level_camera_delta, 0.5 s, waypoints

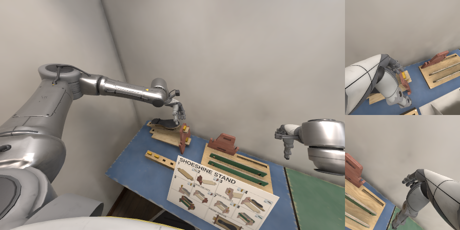R 502 471 277, 23 97 -10, 40 0 92, 104, tips 9 -10 133, 25 112 135, 6 112 135, -12 113 132. L 46 500 455, 26 82 -52, -40 -40 -83, 79, tips 11 -3 134, 25 -99 136, 7 -99 135, -11 -99 132. Base. Camera 803, 0 71 70, 100 0 0

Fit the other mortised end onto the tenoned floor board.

R499500500t500500500i500500500m500501500r500500500 L579496422537499488499t500500500i500500500m499500500r500500500
